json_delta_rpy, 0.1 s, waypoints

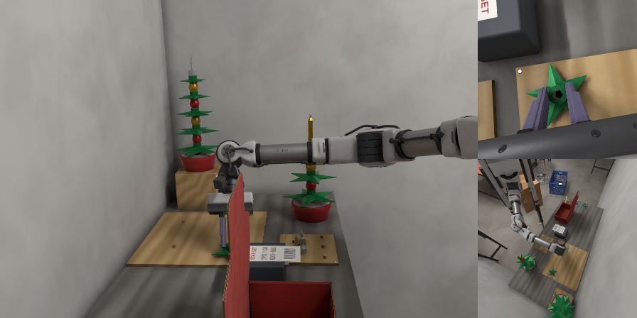R 789 226 32, -36 35 -86, 69 72 0, 25. Base. Camera -64 919 512, 74 -63 -24, -66 -75 -4

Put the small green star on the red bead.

{"arm": {"position": {"x": 0.1, "y": -3.2, "z": 24.0}, "rotation": {"roll": -0.3, "pitch": 0.2, "yaw": -0.1}, "grip": 0.14}}
